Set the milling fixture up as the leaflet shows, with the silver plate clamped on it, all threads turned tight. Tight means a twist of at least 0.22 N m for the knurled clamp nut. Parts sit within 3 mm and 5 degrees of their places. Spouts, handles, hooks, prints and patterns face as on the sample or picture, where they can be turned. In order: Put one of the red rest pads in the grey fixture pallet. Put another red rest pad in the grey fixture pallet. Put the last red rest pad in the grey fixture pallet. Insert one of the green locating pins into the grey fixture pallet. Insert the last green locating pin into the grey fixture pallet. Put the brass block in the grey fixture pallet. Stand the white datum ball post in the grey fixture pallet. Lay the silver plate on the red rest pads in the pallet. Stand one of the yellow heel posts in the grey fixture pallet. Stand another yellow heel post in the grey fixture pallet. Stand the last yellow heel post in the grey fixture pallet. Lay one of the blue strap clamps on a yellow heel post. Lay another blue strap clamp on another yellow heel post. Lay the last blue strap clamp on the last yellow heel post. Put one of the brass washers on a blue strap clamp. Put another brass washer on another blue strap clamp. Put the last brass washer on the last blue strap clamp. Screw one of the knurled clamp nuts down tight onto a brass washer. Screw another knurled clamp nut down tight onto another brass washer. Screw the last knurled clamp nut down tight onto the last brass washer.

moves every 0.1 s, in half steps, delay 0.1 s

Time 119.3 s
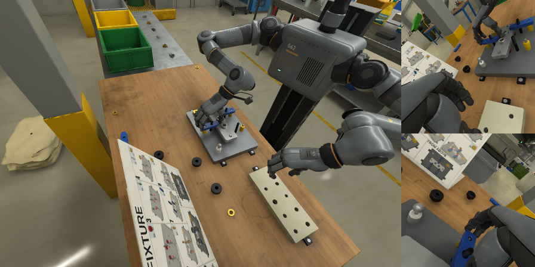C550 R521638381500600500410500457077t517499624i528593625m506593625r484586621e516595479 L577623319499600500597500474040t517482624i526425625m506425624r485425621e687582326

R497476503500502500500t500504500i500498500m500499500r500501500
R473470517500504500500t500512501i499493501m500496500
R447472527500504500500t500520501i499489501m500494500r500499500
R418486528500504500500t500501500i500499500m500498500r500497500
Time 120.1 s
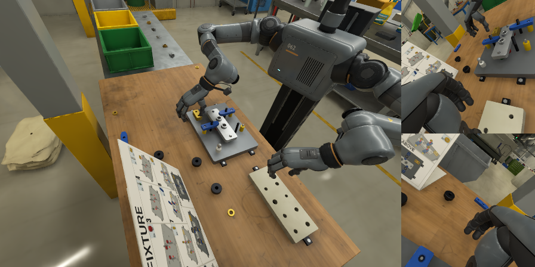C550 R498633387500600500407500462060t517508624i527584625m506586625r484581621e515590488 L577623319499600500597500474040t517482624i526425625m506425624r485425621e687582326

R393516485500504500500t500504500i500495500m500495500r500497500
R392518481500504502500t500502500i500496500m500496500
R393518477500504502500i500499500m500499500
R395520474t500507499i500495499m500497499
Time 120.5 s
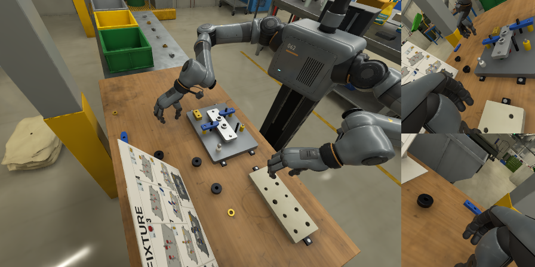C550 R475636384501600500406501465042t517517624i526575625m506576625r485574621e515590482 L577623319499600500597500474040t517482624i526425625m506425624r485425621e687582326

R396520472499502502500t500502500i500499500m500499500
R400524471499504502500t500504500i500498500m500498500
R410526470t500499500i500502500m500500501
R432526475i500501500
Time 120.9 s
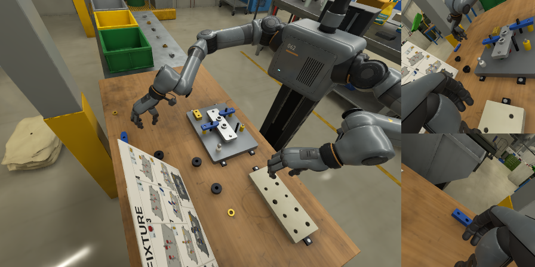C550 R452641379501600500405501468037t517520624i526572625m506574624r485574621e515591468 L577623319499600499597500474040t517482624i526425625m506425624r485425621e687582326

R456524482
R479514491
R495504495m500500499
hold
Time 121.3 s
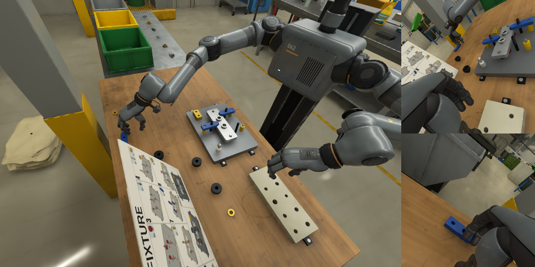C550 R441645375501600500405501468038t517520624i526573625m506574625r485574621e518592456 L577623319500600500597500474040t517482624i526425625m506425624r485425621e687582326

hold
hold
R500500500500502500500
B504500500
